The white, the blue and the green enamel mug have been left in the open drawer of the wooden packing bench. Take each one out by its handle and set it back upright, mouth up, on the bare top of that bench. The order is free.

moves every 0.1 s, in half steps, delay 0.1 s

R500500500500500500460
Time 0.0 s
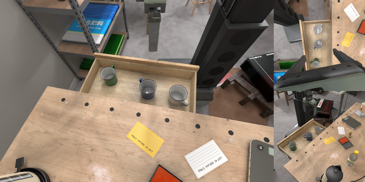C561 R512570340500600500495500400110e526503361

R499500503500502500460
R497500505501506502460
R493500511501514502500
R488500514501522502500
R484500522501530504460
R483500524501536504500
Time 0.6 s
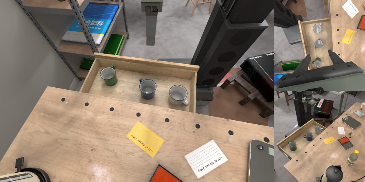C561 R511570341499600500485500401070e525503363

R483500526501538502500
R483500526501538502500
R483500526500538500500
R483500526499538498500
R483500526499538498500
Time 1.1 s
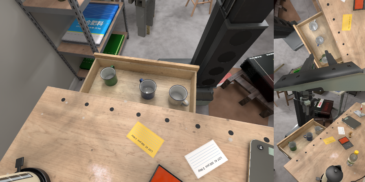C561 R506570348498600501453500412046e523503368

R483500526499538498500
R485500526498538501500
R484500524498536501500
R486500521499532498500
R488500516499528498500
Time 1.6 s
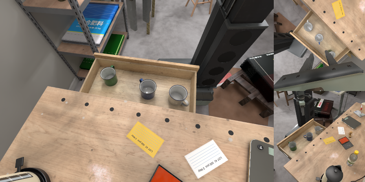C561 R502570355499600500425500434046e518503375

R492500513500520500500
R495500510500512500500
R497500505500506500500
hold
hold
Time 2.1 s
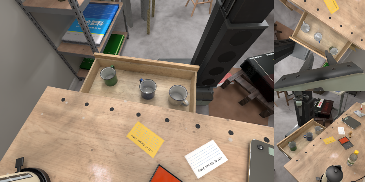C561 R500570358500600500415500447046e516503377

hold
R500504500
R500510500e502510499
R500518500e502518499
R500524500e502524499
R500530500e502532499
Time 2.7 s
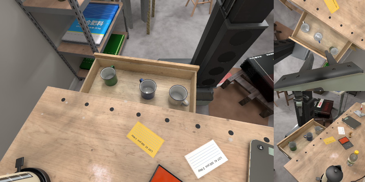C561 R500572358500600500415500447046e516505377

R500538500e502536499
R500544500e502542499
R500550500e502546499
R500554500e502546499
R500558500e502546499
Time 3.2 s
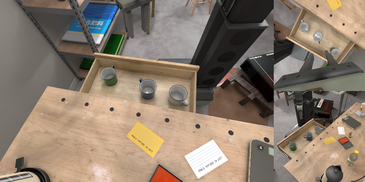C561 R500583358500600500415500447046e516516377

R500558500e502544499
R500558500e502544499
R500556500e502544499
R500560500e502546499
R500558500e502544499
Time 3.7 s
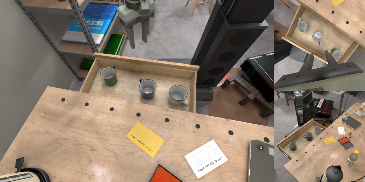C561 R500595358500600500415500447046e516528377

R500558500e500544500
R500558500e500546500
R500558500e500544500
R500558500e502546499
R500560500e502546499
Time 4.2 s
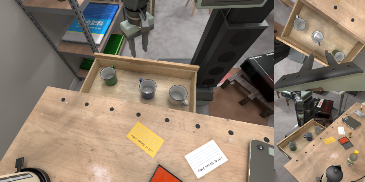C561 R500608358500600500415500447046e516541377

R500556500e500544500
R500556500e500544500
R500558500e500544500
R500558500e500544500
R500558500e500544500
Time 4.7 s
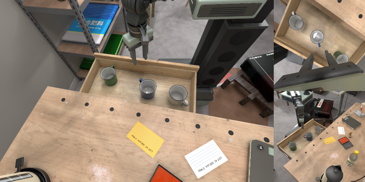C561 R500619358500600500415500447046e516553377

R500558500e500544500
R500560500e500546500
R500558500e500544500
R500558500e500546500
R500558500e500546500
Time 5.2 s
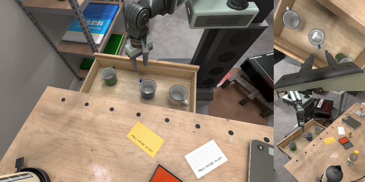C561 R500633358500600500415500447046e516566377

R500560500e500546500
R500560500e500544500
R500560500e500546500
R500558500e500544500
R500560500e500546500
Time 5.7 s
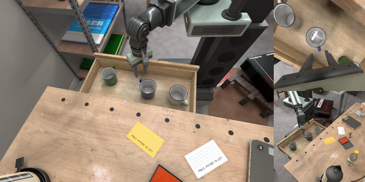C561 R500644358500600500415500447046e516578377

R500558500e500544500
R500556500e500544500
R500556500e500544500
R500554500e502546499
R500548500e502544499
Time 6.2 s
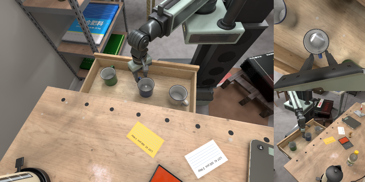C561 R500658358500600500415500447046e516591377

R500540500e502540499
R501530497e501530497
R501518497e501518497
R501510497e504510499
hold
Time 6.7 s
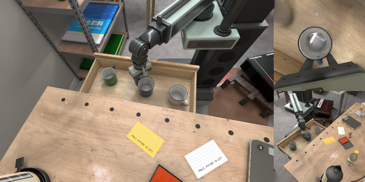C561 R500667358501600500415500447046e516600377

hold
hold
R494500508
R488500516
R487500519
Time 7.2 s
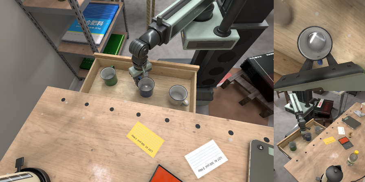C561 R499667359500600500415500447046e516600378

R488500516
R493500511501500502500
hold
hold
R500500500500500500460
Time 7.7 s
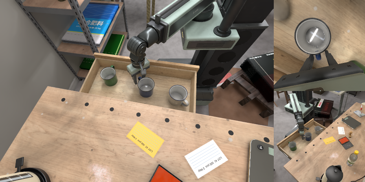C561 R497667362500600500415500447046e515600381

R500500500500500500460
R500500500500500500460
hold
hold
R500500500500500500481
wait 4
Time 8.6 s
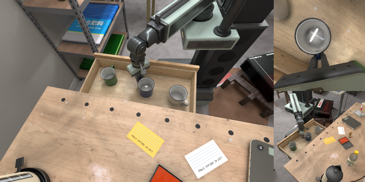C561 R497667362500600500415500447014e515600380

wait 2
R500496500
R500488500e499488498
R500476500e497478499
R500466500e497466499
R500452500e497460499
R500444500e497456499
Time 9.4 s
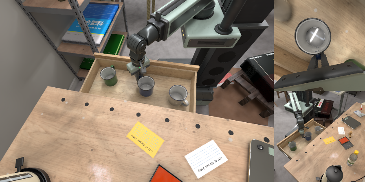C561 R497664362499600500415500447014e515596380

R500440500e497454499
R500438500e497454499
R500440500e497454499
R500438500e497454499
R500440500e497456499
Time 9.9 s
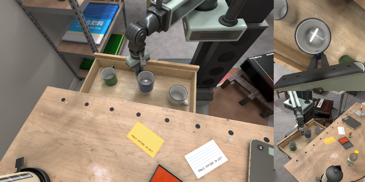C561 R497651362499600500415500447014e515583380

R500442500e497456499
R500440500e497454499
R500440500e498456501
R500440500e498456501
R500440500e498456501
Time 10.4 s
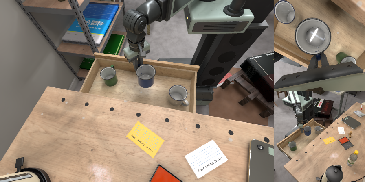C561 R497639362499600500415500447014e515571380

R500440500e498456501
R500442500e500454500
R500448500e498454501
R500460500e498462501
R500478500
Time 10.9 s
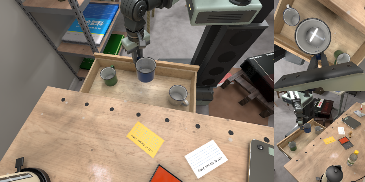C561 R497626362499600500415500447014e515559380

hold
hold
hold
hold
R494500494499502498500
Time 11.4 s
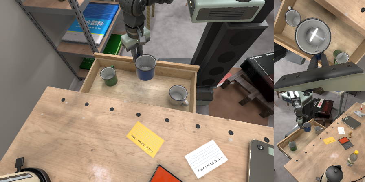C561 R497623362499600500415500447014e515556380

R483500486499504498500
R467500475500506500500
R453500464498508501500
R436500451498512501500
R423500443500514500500
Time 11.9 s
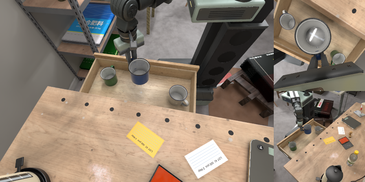C561 R489623356500600500413500451014e508556375

R418500440500516500500
R418500440498516501500
R420500439498514501500
R420498439498514501500
R420500439498516501500
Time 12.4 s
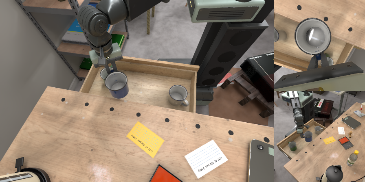C561 R470623341501600501407501463014e487556359

R420500439499516503500
R420500439499514503500
R421498441498514501500
R424498444498514501500
R432500450498512501500
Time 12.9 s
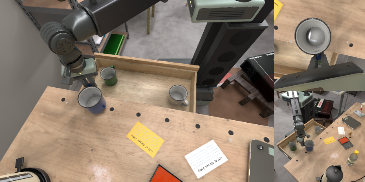C561 R446623323500600500402501478014e466556342

R445500459498510501500
R456500468498508501500
R472498477498506501500
R483498486
hold
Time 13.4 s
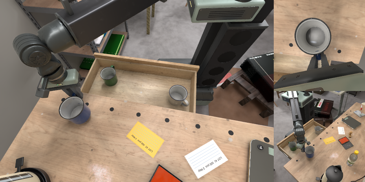C561 R434623314500600500401500486014e452556332

hold
R502500499
R499500498500502500500
hold
R500500500
hold
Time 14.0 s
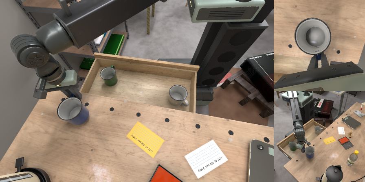C561 R433623313500600500401500486014e451556331

R502508499e502510499
R500522500e502524499
R500530500e502530499
R500522500e500524500
Re502510499
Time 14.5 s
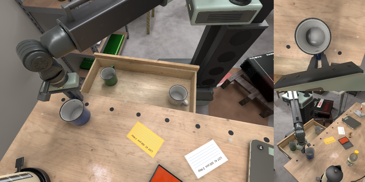C561 R433627313500600500401500486014e451560331

hold
R500500500
hold
hold
R500502500500500500533
hold
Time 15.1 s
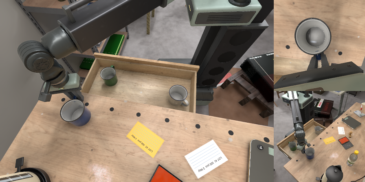C561 R433628313500600500401500486014e451561331

hold
hold
hold
hold
R501498504
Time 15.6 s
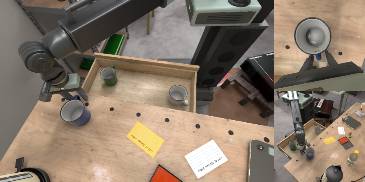C561 R433628313500600500401500486047e451561332

R502500512498502501500
R503498529496504499500
R509498549494508500500
R515498569491512499500
R525498585487514500500
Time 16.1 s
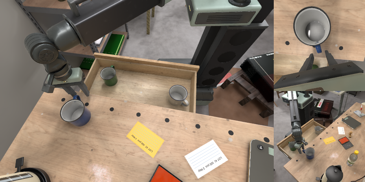C561 R435628321500600496400500491047e453561339

R528498590487516500500
R535498596491516499500
R536498595494516500500
R538500595498516501500
R538500599502516499500
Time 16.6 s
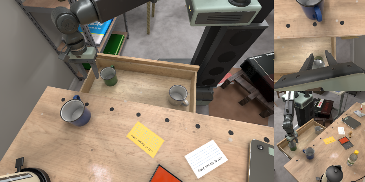C561 R443627346499599487400499505047e463561367

R535502598504514499500
R536502600508514498500
R536502600512514498500
R531502593514512498500
R525500580513510496500
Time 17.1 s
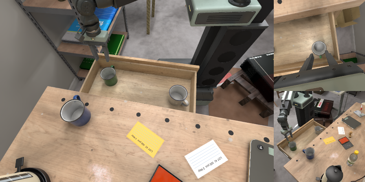C561 R452628372498600493402499519047e474561389

R519500561511508496500
R513500540508504498500
R507500523506502498500
R501500510
R501500502
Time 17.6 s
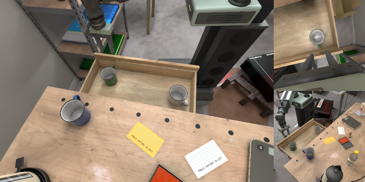C561 R456628385500600500403500524047e478561397

R500500500
hold
R500502500
R500510500e502510499
R500522500e502522499
R500536500e502536499
R500546500e502544499
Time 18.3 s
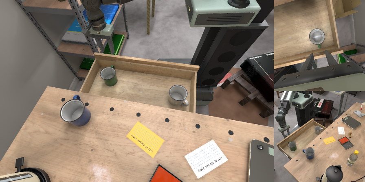C561 R456630385500600500403500524047e478563397

R500556500e502546499
R500558500e502544499
R500558500e502546499
R500556500e502546499
R500558500e502544499
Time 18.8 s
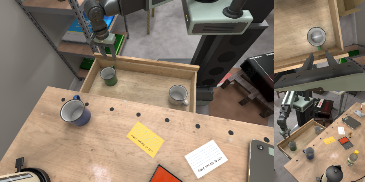C561 R456642385500600500403500524047e478575397

R500560500e502546499
R500556500e502544499
R500558500e502544499
R500558500e502544499
R500558500e502546499
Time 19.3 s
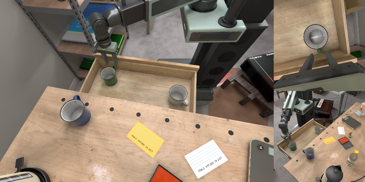C561 R456655385500600500403500524047e478588397

R500556500e502544499
R500550500e502544499
R500538500e502538499
R500520500e502520499
hold
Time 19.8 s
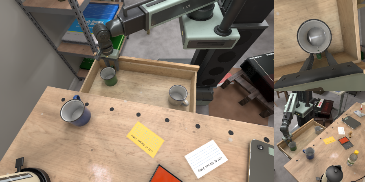C561 R456667385500600500403500524047e478600397

hold
R497498503
R495500504500500500460
R496500501500500500460
R500500500501500502460
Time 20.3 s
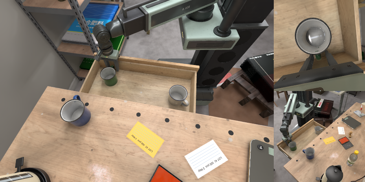C561 R456667385500600500403500524047e478600398

R500500500501500502462
R500500500500500500500
hold
hold
hold
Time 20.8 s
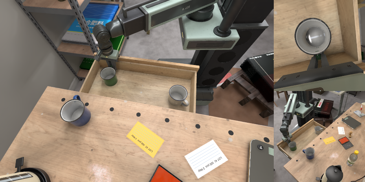C561 R456667385500600500403500524014e478600398

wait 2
R500498500
R500490500e500490500
R500476500e501476502
R500464500e501464502
R500452500e501458502
R500442500e501456502
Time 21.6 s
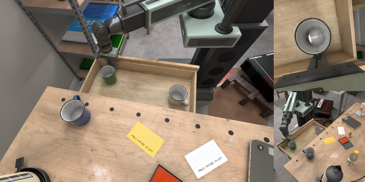C561 R455663385500600500403500524014e478596397

R500440500e501454502
R500440500e501456502
R500440500e501454502
R500440500498500501500e501456502
R500440500e501454502
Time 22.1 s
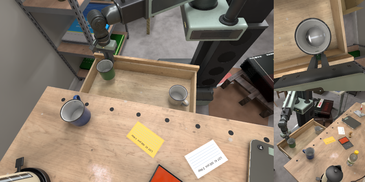C561 R455651385500600501403500524014e478584397

R500442500e500456500
R500440500e500454500
R500440500e500456500
R500440500e500454500
R500440500e500456500
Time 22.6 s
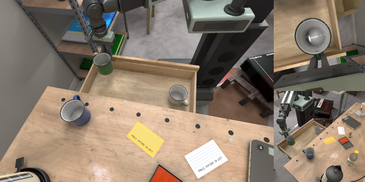C561 R455637385500600500403500524014e478571398

R502440499e500456500
R502442499e500454500
R500448500e500456500
R500460500e498462501
R500478500
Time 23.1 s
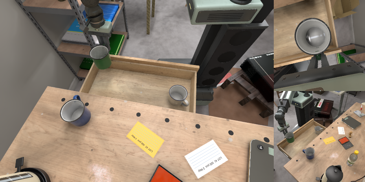C561 R455625385500600500403500524014e478559398

R500494500
hold
hold
hold
R501500491
R503500478
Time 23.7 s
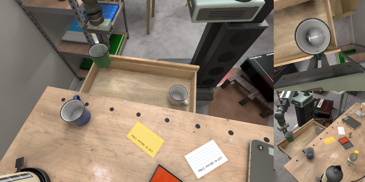C561 R455623385500600500403500524014e478556398

R506500458500496500500
R508500441
R511500421498494501500
R511500408498492501500
R513500403498492501500
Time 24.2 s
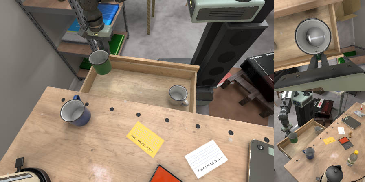C561 R457623372500600500402500521014e479556386

R513500402497492499500
R513500402497492499500
R513500402498494501500
R515500401498492501500
R514498399498492501500
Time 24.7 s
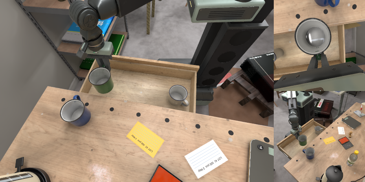C561 R461623346500600500401500514014e480556363

R513500402498492501500
R513500402498492501500
R513500408497494499500
R511498417497494499500
R509498430498494501500
